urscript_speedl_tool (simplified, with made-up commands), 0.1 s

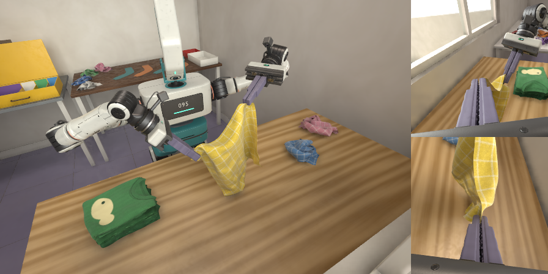R -58 420 482, 66 75 5, 25 -15 -95, 2. L 117 285 582, -54 31 -78, -83 -1 56, 2. Base. Camera 1450, -3 59 81, 100 6 0

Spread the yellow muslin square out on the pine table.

right: speedl(in_tool([-0.001, -0.034, -0.110, 0.12, -0.16, -0.21]), a=5)
right: rq_move(255)
left: speedl(in_tool([-0.023, 0.042, -0.008, -0.36, 0.02, 0.07]), a=5)
left: rq_move(255)
set_base([0.000, 0.000, 0.00])
